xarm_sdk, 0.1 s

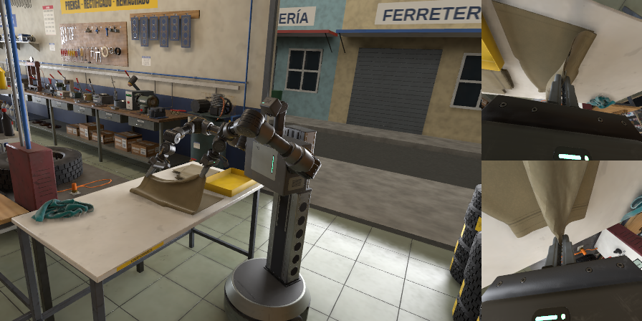R 599 -539 90, 54 -19 -82, 77 51 39, 5. L 428 -150 197, 26 -35 -90, 90 42 9, 4. Base. Camera 1152 1201 757, -56 -78 -29, -82 57 7
right.set_servo_cartesian([599.0, -539.5, 90.2, 154.8, 25.0, 112.2])
right.set_gripper_position(40)
left.set_servo_cartesian([428.5, -149.6, 196.9, 174.0, 25.1, 112.4])
left.set_gripper_position(32)
base.move(0.0, 0.0, 0.0)

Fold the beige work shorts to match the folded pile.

right.set_servo_cartesian([625.0, -533.2, 90.8, 154.7, 25.0, 112.6])
right.set_gripper_position(16)
left.set_servo_cartesian([449.5, -145.4, 196.7, 174.0, 25.1, 112.8])
left.set_gripper_position(44)
base.move(-14.8, 0.0, -0.4)
